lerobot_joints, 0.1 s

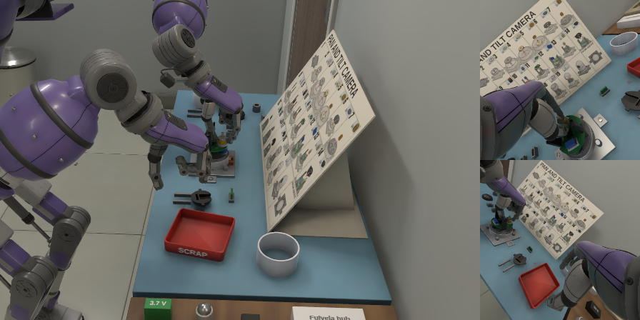R joints 72 49 -20 111 63 -88 7, 536 -240 149, 0 0 -100, 88 47 -1, 40, tips 15 9 124, 15 84 125, 7 44 74, -10 40 66. L joints 129 25 -111 107 52 -73 96, 553 33 74, 1 3 -100, -100 -6 -1, 9, tips 15 -30 124, 15 -63 126, 6 -45 63, -10 -43 56. Torso joints 351. Base. Camera 721 -887 633, -11 83 -55, 98 17 6
{"right_j1.pos": 72.5, "right_j2.pos": 49.3, "right_j3.pos": -20.4, "right_j4.pos": 111.1, "right_j5.pos": 62.9, "right_j6.pos": -87.7, "right_j7.pos": 6.7, "right_grip.pos": 41, "right_thumb_x.pos": 14.8, "right_thumb_y.pos": 9.0, "right_thumb_z.pos": 124.3, "right_index_x.pos": 15.1, "right_index_y.pos": 83.6, "right_index_z.pos": 125.4, "right_middle_x.pos": 6.5, "right_middle_y.pos": 43.6, "right_middle_z.pos": 74.1, "right_ring_x.pos": -9.9, "right_ring_y.pos": 40.4, "right_ring_z.pos": 65.7, "left_j1.pos": 129.1, "left_j2.pos": 25.2, "left_j3.pos": -110.8, "left_j4.pos": 107.0, "left_j5.pos": 51.8, "left_j6.pos": -72.8, "left_j7.pos": 96.3, "left_grip.pos": 9, "left_thumb_x.pos": 15.0, "left_thumb_y.pos": -29.5, "left_thumb_z.pos": 124.1, "left_index_x.pos": 15.3, "left_index_y.pos": -62.5, "left_index_z.pos": 125.5, "left_middle_x.pos": 6.1, "left_middle_y.pos": -44.6, "left_middle_z.pos": 62.8, "left_ring_x.pos": -9.8, "left_ring_y.pos": -42.6, "left_ring_z.pos": 55.6, "t1.pos": 351.2, "forward.pos": 0.0, "left.pos": 0.0, "turn_left.pos": 0.0}

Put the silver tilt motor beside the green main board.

{"right_j1.pos": 72.0, "right_j2.pos": 47.9, "right_j3.pos": -22.2, "right_j4.pos": 114.6, "right_j5.pos": 55.1, "right_j6.pos": -89.6, "right_j7.pos": 18.3, "right_grip.pos": 37, "right_thumb_x.pos": 14.8, "right_thumb_y.pos": 10.0, "right_thumb_z.pos": 124.3, "right_index_x.pos": 15.1, "right_index_y.pos": 82.6, "right_index_z.pos": 125.4, "right_middle_x.pos": 5.5, "right_middle_y.pos": 43.7, "right_middle_z.pos": 74.2, "right_ring_x.pos": -9.9, "right_ring_y.pos": 40.4, "right_ring_z.pos": 65.8, "left_j1.pos": 129.9, "left_j2.pos": 25.4, "left_j3.pos": -110.1, "left_j4.pos": 107.4, "left_j5.pos": 52.9, "left_j6.pos": -73.3, "left_j7.pos": 95.7, "left_grip.pos": 12, "left_thumb_x.pos": 15.0, "left_thumb_y.pos": -28.1, "left_thumb_z.pos": 124.1, "left_index_x.pos": 15.4, "left_index_y.pos": -64.5, "left_index_z.pos": 125.5, "left_middle_x.pos": 6.0, "left_middle_y.pos": -44.7, "left_middle_z.pos": 62.8, "left_ring_x.pos": -9.8, "left_ring_y.pos": -42.6, "left_ring_z.pos": 55.6, "t1.pos": 351.2, "forward.pos": 0.0, "left.pos": 0.0, "turn_left.pos": 0.0}
